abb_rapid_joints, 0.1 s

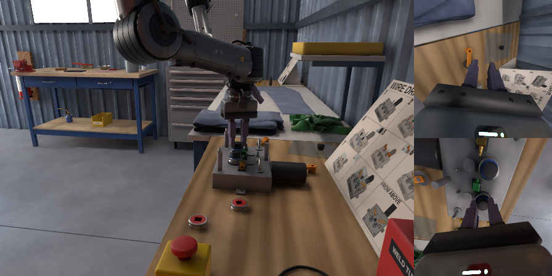R joints 7 6 -54 83 -54 -79 -3, 254 33 85, 0 -1 -100, -94 -35 0, 25. L joints -2 62 -72 118 36 -45 -57, 305 272 157, 62 0 -79, 74 -35 58, 24. Torso joints 715. Base. Camera 291 -775 359, -15 94 -31, 99 16 0
T_ROB_R: MoveAbsJ [7.4,5.6,-53.8,83.4,-54.4,-78.9,-3.0], vmax, fine, tool0;
T_ROB_R: g_MoveTo 24.6;
T_ROB_L: MoveAbsJ [-2.3,61.6,-72.1,117.7,35.5,-45.1,-56.8], vmax, fine, tool0;
T_ROB_L: g_MoveTo 23.9;
Set_torso [714.9];
Set_base [0.0,0.0,0.0];

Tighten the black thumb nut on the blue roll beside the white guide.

T_ROB_R: MoveAbsJ [3.1,5.5,-51.3,85.6,-41.8,-80.9,9.9], vmax, fine, tool0;
T_ROB_R: g_MoveTo 0.0;
T_ROB_L: MoveAbsJ [-2.3,61.7,-72.1,117.8,35.6,-45.1,-56.8], vmax, fine, tool0;
Set_base [0.1,0.0,0.0];
